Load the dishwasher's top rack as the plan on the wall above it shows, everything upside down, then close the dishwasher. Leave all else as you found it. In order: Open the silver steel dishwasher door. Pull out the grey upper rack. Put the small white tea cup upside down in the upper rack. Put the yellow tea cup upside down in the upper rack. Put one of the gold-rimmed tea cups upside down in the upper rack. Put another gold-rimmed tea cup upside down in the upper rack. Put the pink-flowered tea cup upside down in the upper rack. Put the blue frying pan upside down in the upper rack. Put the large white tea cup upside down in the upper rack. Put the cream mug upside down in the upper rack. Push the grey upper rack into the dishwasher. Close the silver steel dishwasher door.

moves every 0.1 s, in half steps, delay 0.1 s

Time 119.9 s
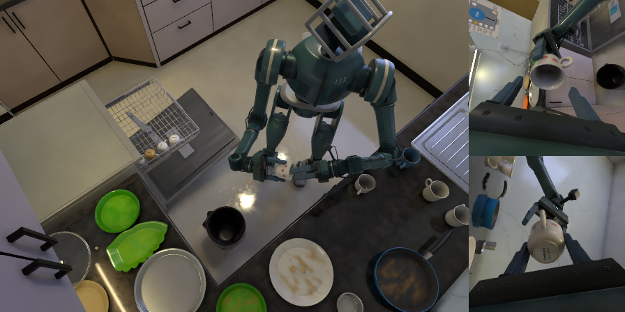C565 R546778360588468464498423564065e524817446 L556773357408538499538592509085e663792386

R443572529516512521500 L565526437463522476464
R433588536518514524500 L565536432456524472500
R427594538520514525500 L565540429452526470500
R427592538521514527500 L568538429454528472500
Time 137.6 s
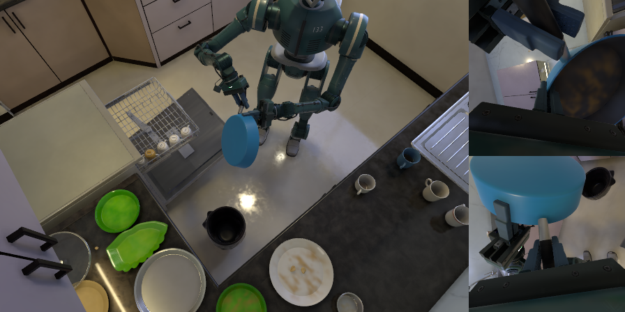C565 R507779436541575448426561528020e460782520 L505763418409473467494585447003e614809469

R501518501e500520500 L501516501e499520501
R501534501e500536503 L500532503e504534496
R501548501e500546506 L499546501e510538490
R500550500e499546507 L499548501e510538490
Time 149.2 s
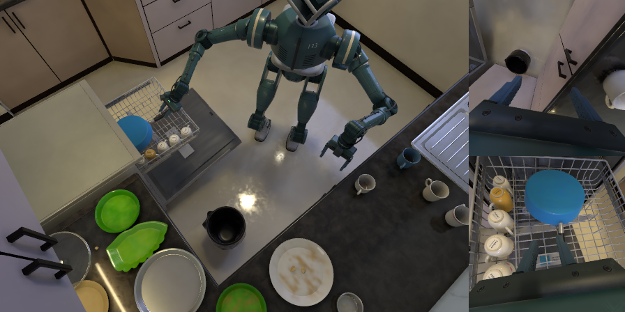C565 R394862485440576476437473573035e456802565 L605813388481596477576500435094e669790445

R500496500 L500496500
R500484500e503490497 L500484500e499482499
R500466500e504472498 L500466500e499464499
R500454500e501456499 L500452500e499454499
R500448500e497450500 L501446501e497452497
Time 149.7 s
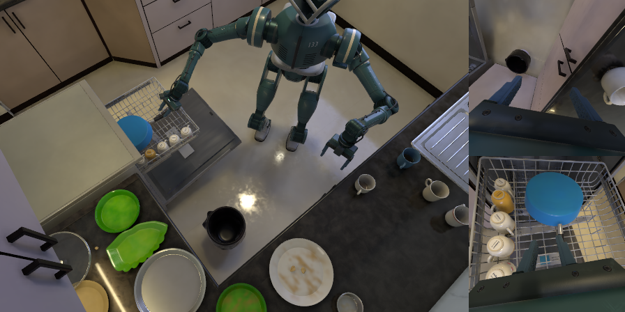C565 R394858485440576476437473573035e456799565 L605809388481596477576500435094e669787445

R500448500e497452500 L500450500e497452497
R500452500e499454499 L500454500e499454499
R500460500e500458497 L500460500e500456500
R499470499e503466497 L500470500e501462501
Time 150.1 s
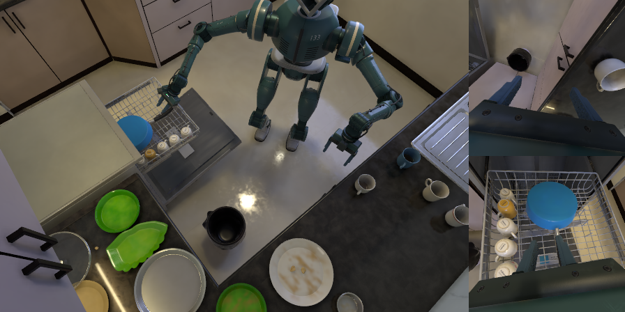C565 R394847485440576476437473573035e456789565 L605798388481596477576500435094e668777444

Le501478501
hold
L500500500
hold
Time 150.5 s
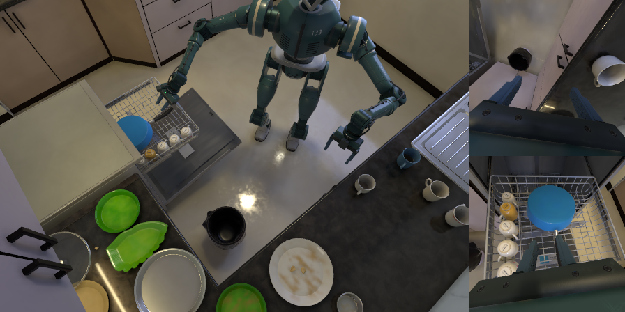C565 R394843485440576476437473573035e456785564 L605795388481596478576500435094e669772445

hold
B500501500
B503504502
B508511505
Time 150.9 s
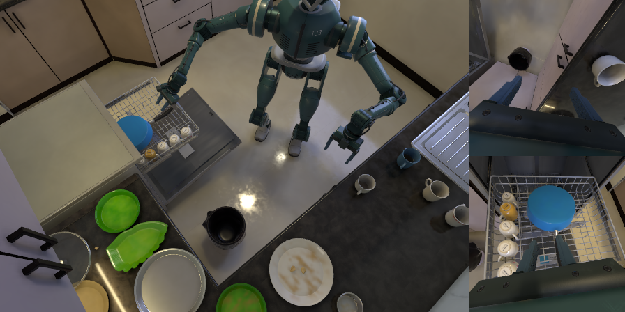C565 R394843484440576476437473573035e456785565 L605795388481596477576500435094e669772445

R501498499 B513518508
R501498499501500499500 B518525510
B521530512
B523533514
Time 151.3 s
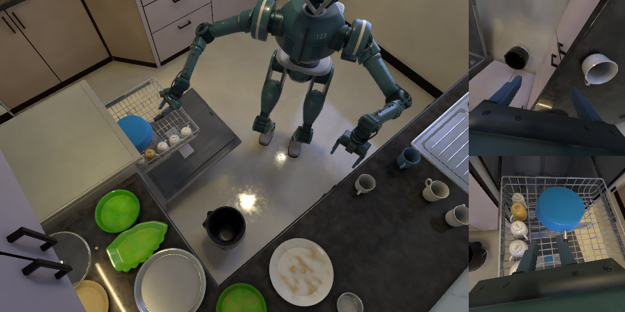C565 R400843474441577475435473571035e460784555 L613794382482596477577500437094e676772440

B523534514
B522533514
B520529512
B517524510
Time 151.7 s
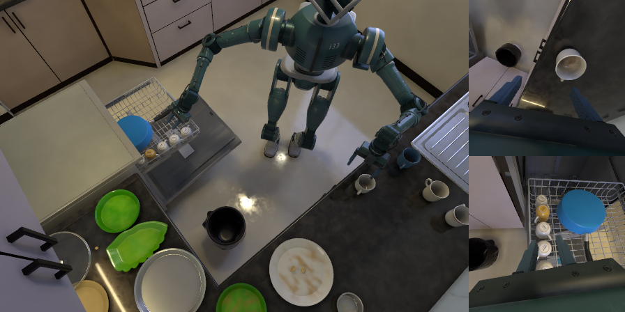C565 R413843453442577473432473569035e470784536 L629795369482596476580500440094e690772430

B513518508
B508511505
hold
hold
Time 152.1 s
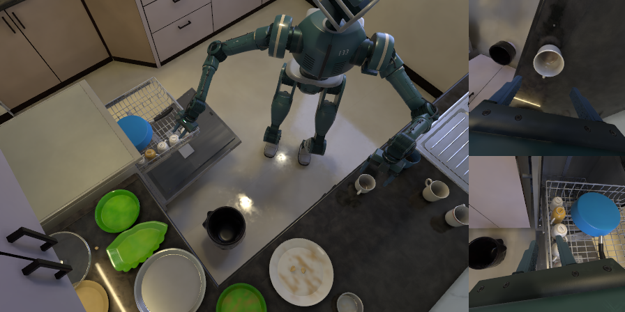C565 R421843440442577472431473567035e476784525 L640795362483596476581500442094e698772424

hold
hold
hold
hold
